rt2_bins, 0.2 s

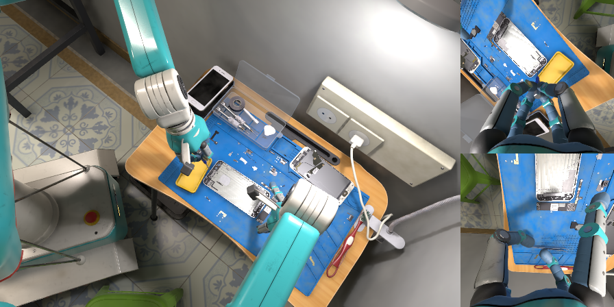R 640 -271 80, 0 0 -100, 99 -14 0, 16, tips 0 -15 111, 93 0 111, 0 14 111, -95 0 110. L 519 -72 114, 21 -18 -96, -80 -60 -6, 4, tips 0 9 123, 8 0 123, 0 -8 123, -10 0 123. Base. Camera 474 -329 785, 15 33 -93, 95 -30 5

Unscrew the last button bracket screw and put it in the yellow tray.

0 128 128 128 128 128 128 223 128 128 128 128 128 128 128 128 128 128 128 128 133 127 128 147 126 69 255 128 128 128 128 128 128 128 128 128 128 128 128 128 128 128
